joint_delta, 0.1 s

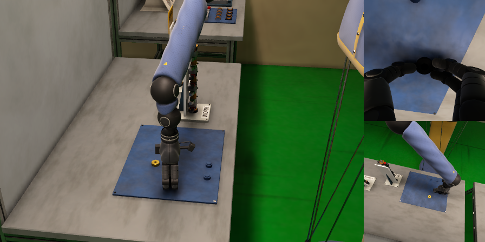R joints 75 11 -120 78 -55 -9 67, 724 18 8, 0 0 -100, -3 100 0, 32, tips 0 -29 158, 15 26 160, -15 25 160. Torso joints 901. Base. Camera 666 1321 1022, 1 -86 -51, -100 -1 0

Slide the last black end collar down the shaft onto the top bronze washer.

R500500500500500500500485t500502499i500497499m500497499 B500500500
